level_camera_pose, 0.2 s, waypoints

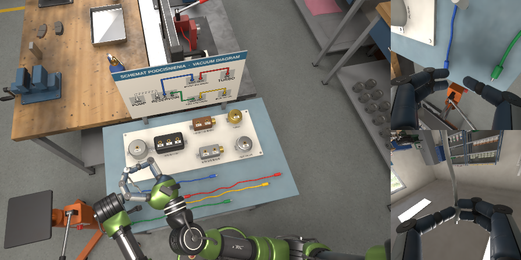R -180 601 152, -86 -25 44, -43 -10 -90, 3, tips 0 -9 126, 12 11 131, -12 12 130. L -296 1010 105, -22 90 39, 28 44 -86, 23, tips 0 20 129, 12 -19 131, -12 -19 131. Base. Camera 1075, 0 91 41, 100 0 0
R455650288414475544457490410003t500500500i500500500m500500500 L426752276478590539528544414023t500500500i500500500m500500500 B500500500

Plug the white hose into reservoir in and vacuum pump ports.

R455650288414475544457490410000t500514491i500485490m500486491 Li500499500m500499500
